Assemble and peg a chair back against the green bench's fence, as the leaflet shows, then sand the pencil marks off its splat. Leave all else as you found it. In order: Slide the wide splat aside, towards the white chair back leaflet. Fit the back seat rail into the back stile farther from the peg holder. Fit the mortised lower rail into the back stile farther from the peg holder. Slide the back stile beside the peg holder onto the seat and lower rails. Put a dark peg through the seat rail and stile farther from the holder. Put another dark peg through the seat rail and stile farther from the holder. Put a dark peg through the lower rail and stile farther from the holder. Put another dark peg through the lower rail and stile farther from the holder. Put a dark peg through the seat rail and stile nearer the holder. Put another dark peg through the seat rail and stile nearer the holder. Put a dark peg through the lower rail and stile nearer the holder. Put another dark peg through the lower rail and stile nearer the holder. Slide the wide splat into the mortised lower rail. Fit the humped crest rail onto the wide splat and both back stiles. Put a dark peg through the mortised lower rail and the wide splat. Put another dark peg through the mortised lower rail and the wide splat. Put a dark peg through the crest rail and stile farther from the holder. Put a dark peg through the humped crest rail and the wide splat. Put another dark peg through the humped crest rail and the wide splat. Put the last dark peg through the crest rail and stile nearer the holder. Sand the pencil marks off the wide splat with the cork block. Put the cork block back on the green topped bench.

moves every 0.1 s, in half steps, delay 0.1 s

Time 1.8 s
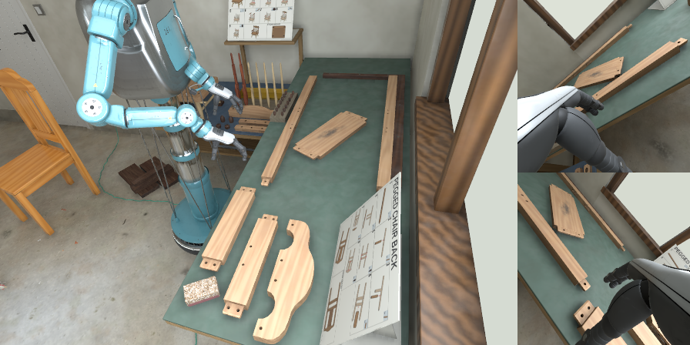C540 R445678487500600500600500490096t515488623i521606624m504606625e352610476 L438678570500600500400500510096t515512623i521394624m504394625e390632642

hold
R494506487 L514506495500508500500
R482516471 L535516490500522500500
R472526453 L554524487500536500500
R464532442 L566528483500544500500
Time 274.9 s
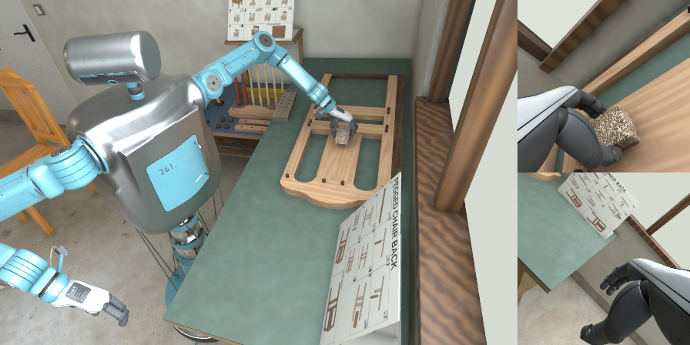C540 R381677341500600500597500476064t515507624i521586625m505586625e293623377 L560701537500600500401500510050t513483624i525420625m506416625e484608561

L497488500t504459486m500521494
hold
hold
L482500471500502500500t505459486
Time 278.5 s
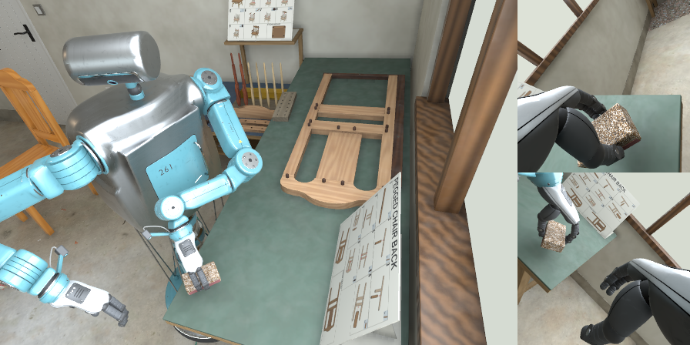C540 R381677341500600500597500476064t515507624i521586625m505586625e293623376 L424701376500600500448500586050t516484624i524420625m506417625e463660449

L497550500
L501538502
L501526502
L500514500
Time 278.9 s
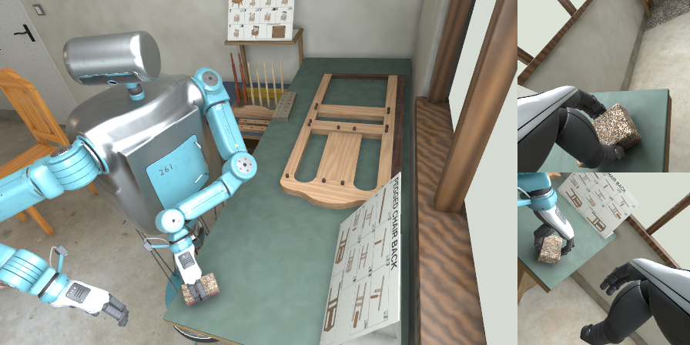C540 R381677341500600500597500476064t515507624i521586625m505586625e293623377 L422711374500600500449500586050t516484624i524420625m506417625e459664451

L500506500
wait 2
Lt500478496i499512499m500510498
Lt501500500i500501500m500501500
Lt500501500i500499500m500499500
Lt500501500i500498500m500498500
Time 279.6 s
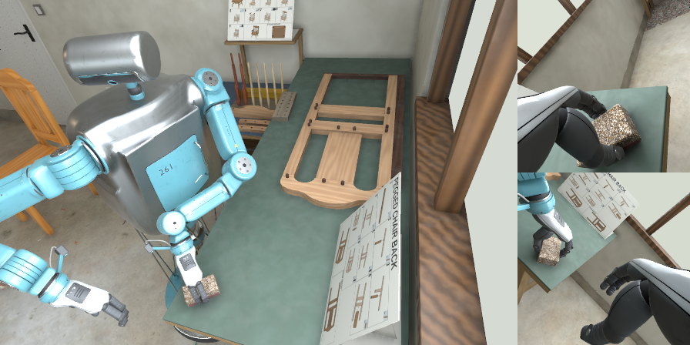C540 R381677341500600500597500476064t515507624i521586625m505586625e293623377 L422713374500600500449500586052t516485624i524420626m506417625e458665451

Lt500501500i500498500m500498500
Lt500501500i500497500m500497500
Lt500510500i500492500m500492500
Lt499514500i500487500m500487500
Lt499512500i500490500m500490500
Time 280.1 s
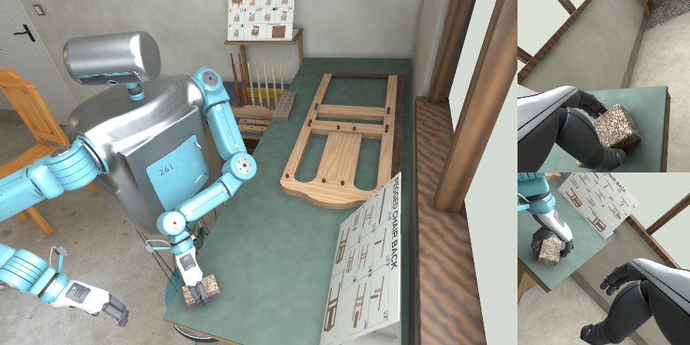C540 R381677341500600500597500476064t515507624i521586625m505586625e293623377 L422713374500600500449500586065t516492624i524413626m506410625e458665451

Lt499506500i500496500m500496500
Lt500501500m500501500
Lm500503500
L500484500t500499500m500503500
L500452500
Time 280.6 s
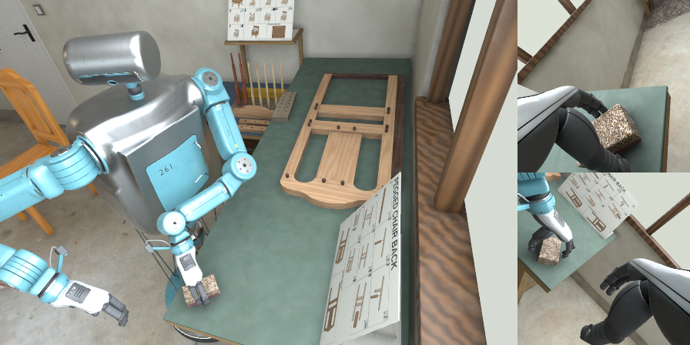C540 R381677341500600500597500476064t515507624i521586625m505586625e293623377 L422713374500600500449500586080t515500624i524406626m506404626e458665451

L502422499
L500400500e521454471
L500400500e530434462
L500416500e530428462
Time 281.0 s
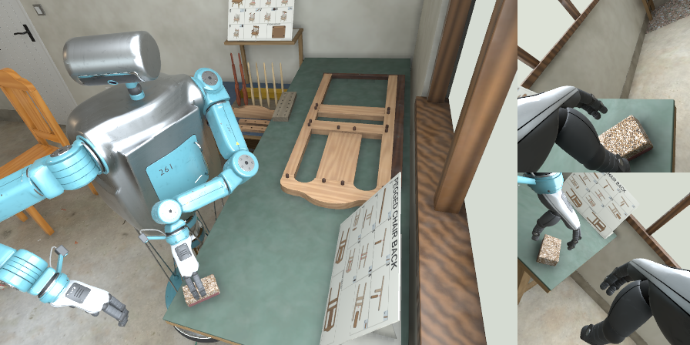C540 R381677341500600500597500476064t515507624i521586625m505586625e293623377 L422698374500600499449501586079t515500624i524406626m506406626e461660448

L500444500e520444473
L500474500
hold
hold
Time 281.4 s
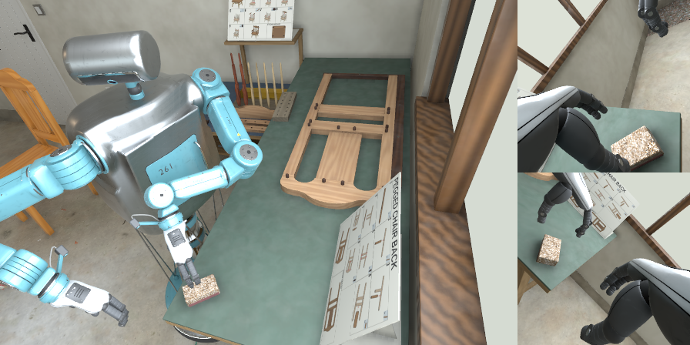C540 R381677341500600500597500476064t515507624i521586625m505586625e293623377 L422685374500600499449501586079t515500624i524406626m506406626e466649443

hold
hold
hold
hold
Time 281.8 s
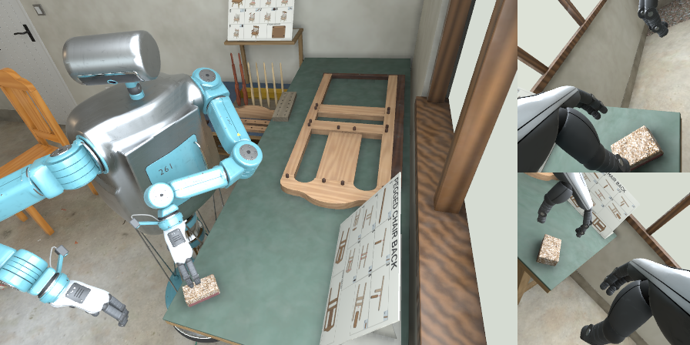C540 R381677341500600500597500476064t515507624i521586625m505586625e293623377 L422685375500600500449500586079t515500624i524406626m506406626e466649443

hold
hold
hold
hold
